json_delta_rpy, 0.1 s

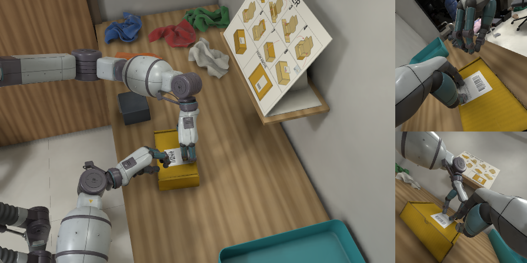R 634 -63 139, 60 18 -78, 74 24 63, 13, tips 22 41 153, 30 74 155, 6 75 155. L 748 2 90, 0 0 -100, 12 99 0, 26, tips 22 -35 153, 30 -81 155, 6 -81 154. Base. Camera 571 -813 1239, 16 61 -78, 96 -26 0

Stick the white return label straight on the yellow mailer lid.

{"right": {"grip": 0.10}, "left": {"grip": 0.15, "thumb": {"thumb_x": -0.2, "thumb_y": -3.6, "thumb_z": -0.9}, "index": {"index_x": 0.0, "index_y": 2.5, "index_z": -0.1}, "middle": {"middle_x": 0.0, "middle_y": 1.0, "middle_z": 0.0}}}
